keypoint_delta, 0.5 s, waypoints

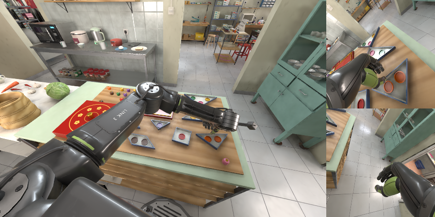R 512 378 -5, 0 100 0, 60 1 80, 15, tips 15 32 125, 21 62 125, 4 62 125, -12 62 122, -27 64 109. L 264 504 361, -1 100 0, -18 0 -98, 15, tips 15 -32 124, 21 -62 125, 4 -62 126, -12 -63 122, -27 -65 110. Base. Head 22 43. Camera 563, 0 69 73, 100 0 0

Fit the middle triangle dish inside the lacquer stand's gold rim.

R500500500503501504498501497i500501500m500500500r500500500l500500500 L510517493503500509500500491t500495500i500504500m500506500r500506500l500506500 B500500500 E499500
